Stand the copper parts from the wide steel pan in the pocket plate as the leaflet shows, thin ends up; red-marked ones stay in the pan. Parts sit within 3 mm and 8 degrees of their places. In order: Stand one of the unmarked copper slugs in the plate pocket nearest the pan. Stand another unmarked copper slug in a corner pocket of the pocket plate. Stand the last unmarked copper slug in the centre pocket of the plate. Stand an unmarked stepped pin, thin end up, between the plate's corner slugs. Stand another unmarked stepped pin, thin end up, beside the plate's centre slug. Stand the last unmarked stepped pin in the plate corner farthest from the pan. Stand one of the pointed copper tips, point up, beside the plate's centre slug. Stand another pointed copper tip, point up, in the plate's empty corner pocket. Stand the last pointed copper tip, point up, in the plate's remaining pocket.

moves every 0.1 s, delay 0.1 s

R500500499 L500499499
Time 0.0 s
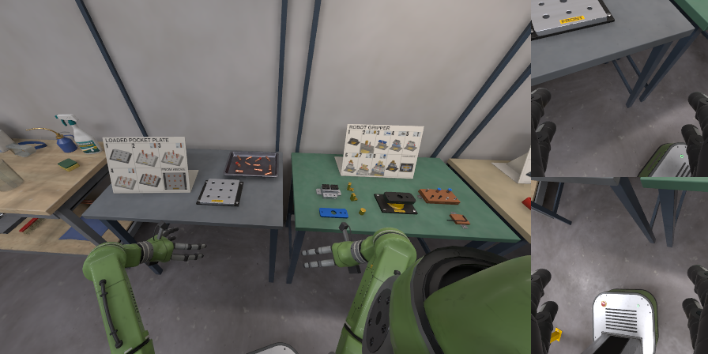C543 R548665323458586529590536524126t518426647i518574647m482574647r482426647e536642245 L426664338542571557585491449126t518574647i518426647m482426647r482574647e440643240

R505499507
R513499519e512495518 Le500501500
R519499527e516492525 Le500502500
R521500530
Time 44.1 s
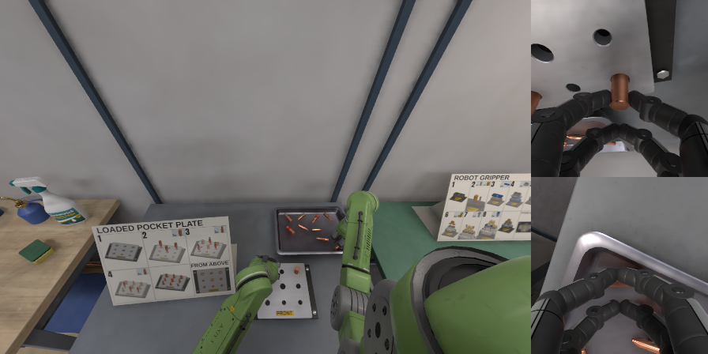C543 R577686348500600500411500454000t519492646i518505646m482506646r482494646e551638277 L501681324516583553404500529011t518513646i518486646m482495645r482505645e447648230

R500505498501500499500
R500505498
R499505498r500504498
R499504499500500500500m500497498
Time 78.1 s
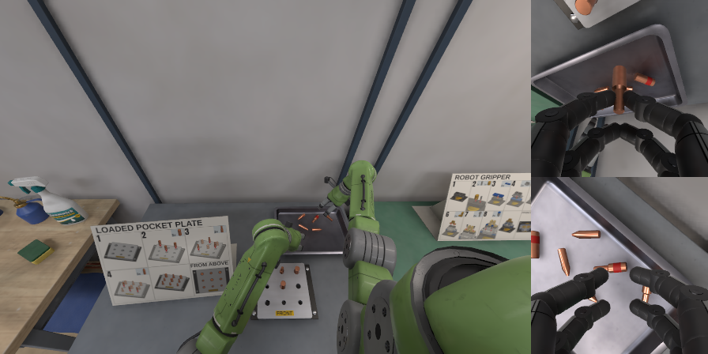C543 R567674381476597509575513565019t518482647i518518646m482518647r482482647e558611302 L524658335536581547414508551003t518509646i518490646m482496646r482506645e461640249

R514519502494509485500 L511513447502505505500
R507519500497504491500 L509520456502504504500
R502514499 L507526468
R499507499 L503527482500501501500
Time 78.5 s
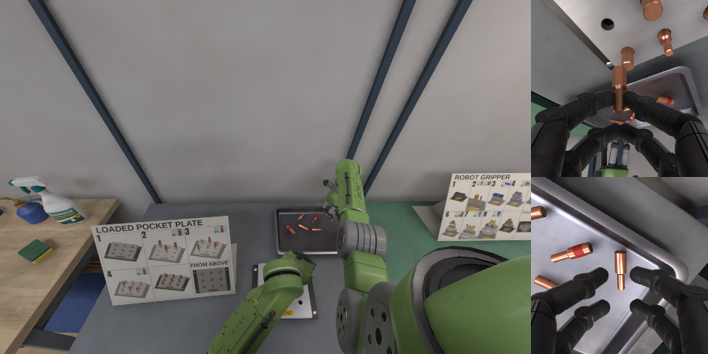C543 R575682382499600499585501553019t518482647i518518646m482518647r482482647e556612308 L528663315533581548417501556003t518509646i518490646m482496646r482506645e455643237

R498502499501500500500 L500524492
L499518497
R499499499 L499511499
L500504499
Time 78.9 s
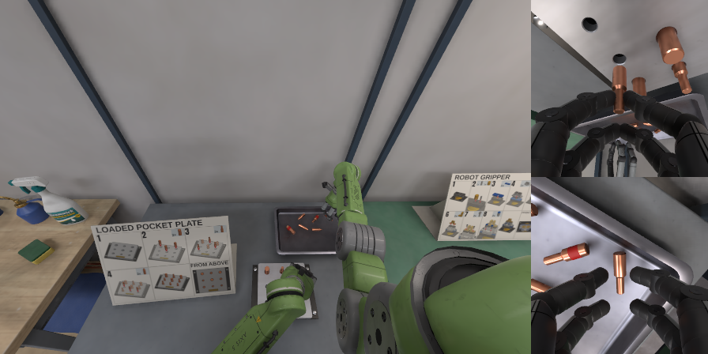C543 R575684382500600500585501553019t518482647i518518646m482518647r482482647e556613308 L529674310533582547418500557003t518509646i518490646m482496646r482506645e452645233

Le501509501
hold
L499499499
hold
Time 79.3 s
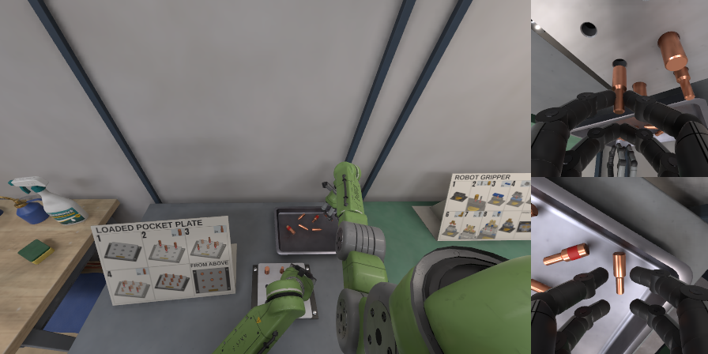C543 R575684382500600500585500553019t518482647i518518646m482518647r482482647e556613308 L529675310533582547418500557003t518509646i518490646m482496646r482506645e452646233

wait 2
R501505497 L500502499t500484492i500523488m500523486r500478487
R502510496500500499500 L500504499499500500500t500486494i500520491m500520489r500481490
R501512496 L500504499t500488495i500518492m500518491r500483492
R500510498t500503500i500498500m500497500r500503500 L500503499t500489495i500516493m500516492r500484492
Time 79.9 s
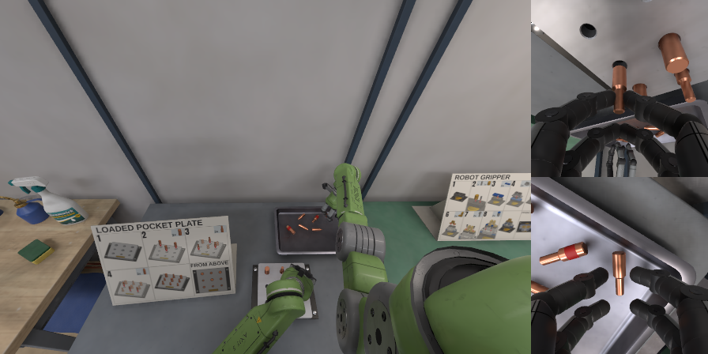C543 R576686382500600500585500553019t518482647i518518646m482518647r482482647e556614307 L529676311533582547418500557004t518509646i518489646m482496646r482506646e452646234

R499509498t500505500i500496500m500495500r500505500 L499503499t500490495i500515493m500515492r500485493
R499507498t500505500i500496500m500495500r500505500 L499503499r500486493
Rt500505500i500496500m500495500r500506500 L499504499t500491496i500514494m500514493r500487494
Rt501500500i500499500m500495500r500506500 L500504498
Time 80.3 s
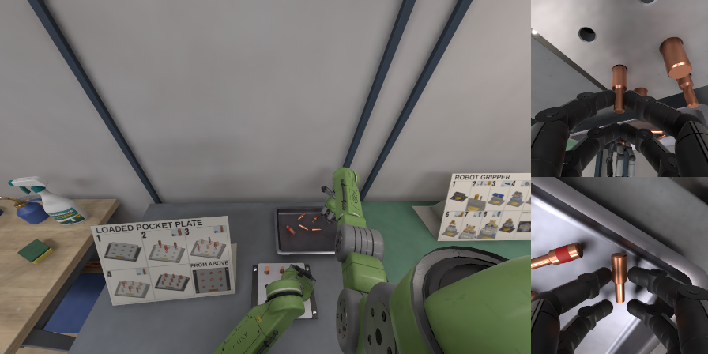C543 R575690381500600499585500553012t518487647i518515646m482514647r482486647e556615307 L529678311533582546418500557004t518510646i518489646m482496646r482506646e452646233

R500499499i500501500m500495500r500506500 L499504498i500513495m500513494
Rm500494500r500506500 L499504499r500488494
Rt499500500m500494500r500505500 L499504499
Rt499503499i500496499m500496498r500504498 L500503499
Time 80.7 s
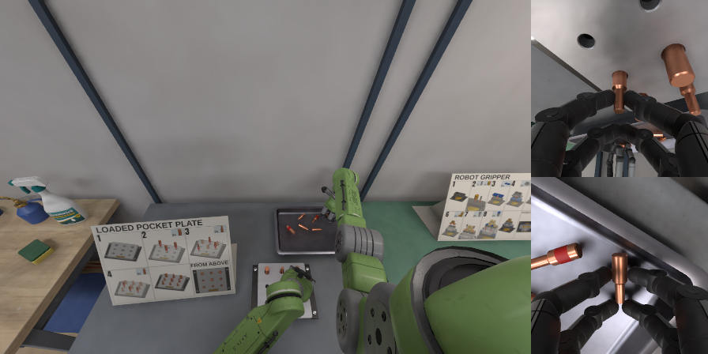C543 R576691381500600500585500553013t519486647i518516647m482509647r482492647e556615307 L529680311533582546418500557005t518510646i518489646m482495646r482506646e451646233

Rt499507498i500490497m500493496r500508496
Rt500506498i500492498m500495497r500506497 Lt500492496
R499499496500499500500t500506498i500492498m500493497r500507497
R499499492500498500500t500506497i500491496m500492496r500508496
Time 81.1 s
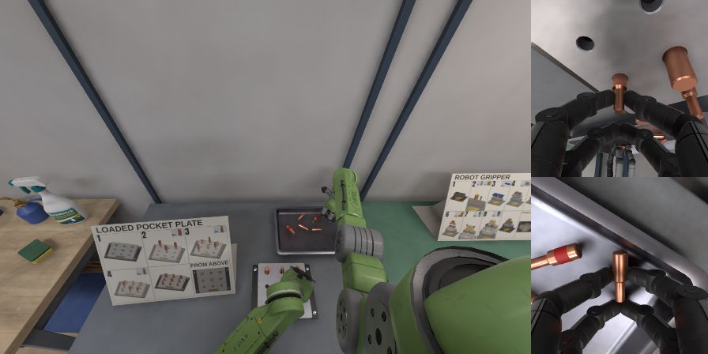C543 R576691381500600500585500553010t518488647i518514646m482507646r482494646e556615307 L530680311533582547418500557005t518510646i518489646m482496646r482507646e451647233

R500499487500493500500t500505498i500492497m500494497r500507497
R501499483500487500500t500506498i500491497m500492497r500508497
R501499481500484500500i500490496m500492496r500509496
R501499481500484500500t500507497m500491496
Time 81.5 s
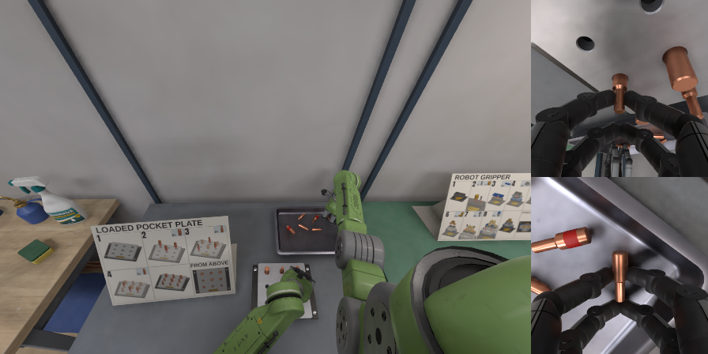C543 R576691377500600500579500561010t518488647i518514646m482507646r482494646e555617303 L530680310533582546418501557005t518510646i518489646m482496646r482507646e451647233

R501499484500486500500m500492496
R501499487500489500500i500491497
R500500489500492500500t500505498i500493498m500494497r500506497
R500500490500495500500t500503499i500496499m500496499r500504498
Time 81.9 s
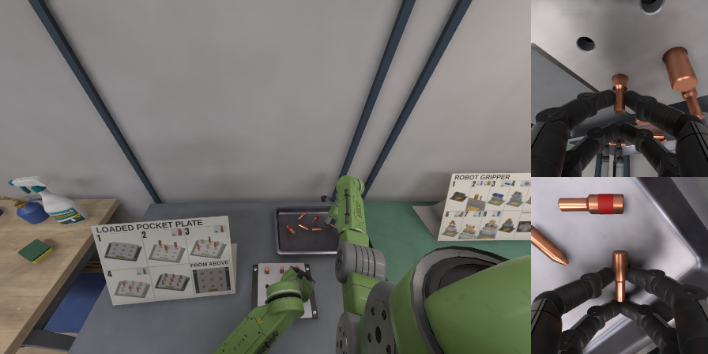C543 R577690371500600501565499576009t518489646i518514646m482506646r482495646e554620297 L530680311533582546418500557005t518510646i518489646m482496646r482507646e451647233

R499500492t500501500i500498500m500499500r500501500
R499500494499499500500t500499500i500500499m500501500r500499500
Rt500499500i500501500r500499500
Rt500498500i500502500m500502500r500498500
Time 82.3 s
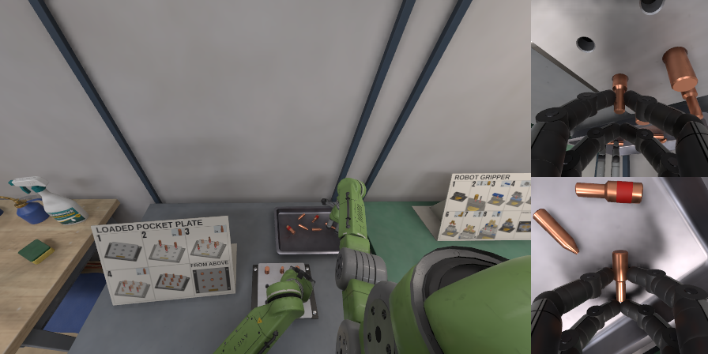C543 R577690368500600501562499579011t518488647i518515647m482508646r482494647e554621294 L530680311533582546418500557005t518510646i518489646m482496646r482507646e451647233

Rt500497500i500502500m500502500r500498500
Rt500494500i500505500m500507500r500493500
Rt500493500i500506500m500510500r500488500
R500497499t500499500i500501500m500505500r500493500
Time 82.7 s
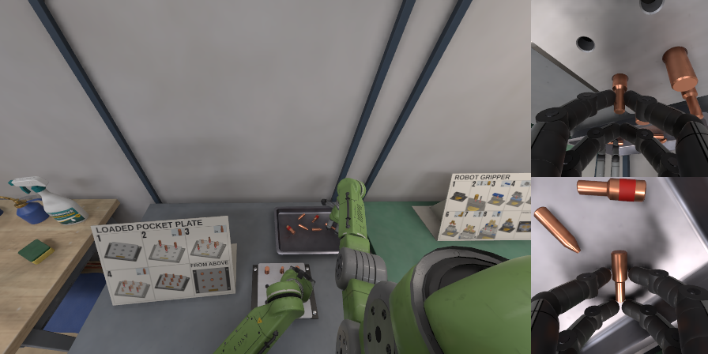C543 R576691368500600500562500579017t518484647i518517646m482510646r482491646e554621294 L530680311533582546418500557005t518510646i518489646m482496646r482507646e451647233

R500491499t500499500i500501500m500505500r500494500
R500485499500498500500i500499500m500503500r500497500e500499500 Le500499500
R500482501500488500500
R501484502500477500500
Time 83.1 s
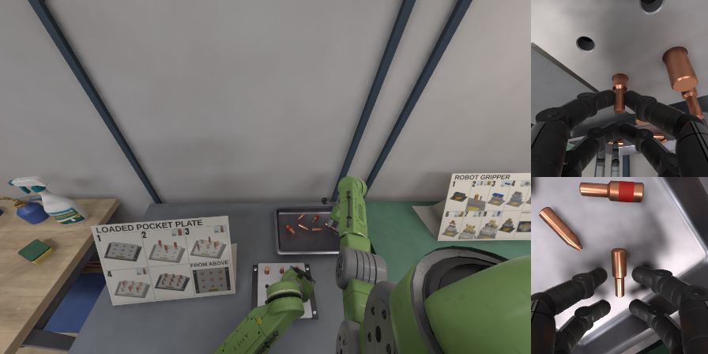C543 R577688368500600500561500579023t518481647i518520647m482518646r482482646e554621294 L530680311533582546418500557005t518510646i518489646m482496646r482507646e451646233

R502488504500468500500
R501493504500465500500
R500495504500464500500
R500495505500463500500
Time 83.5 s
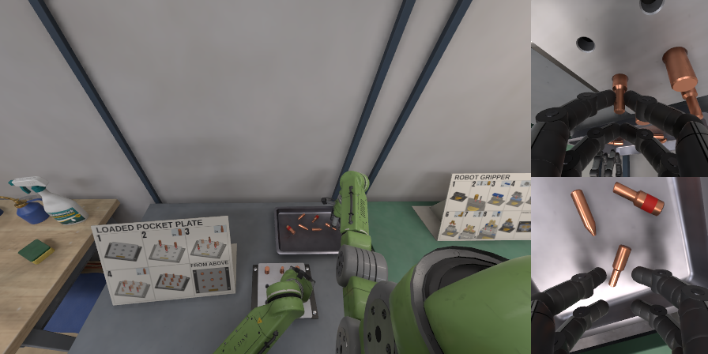C543 R577683369500600500525500597023t518480647i518520647m482519646r482481647e554620295 L530680311533582546418500557005t518510646i518489646m482496646r482507646e451646233

R499495505500463500500
R498495505500463500500
R497495504500464500500
R497495504500463500500
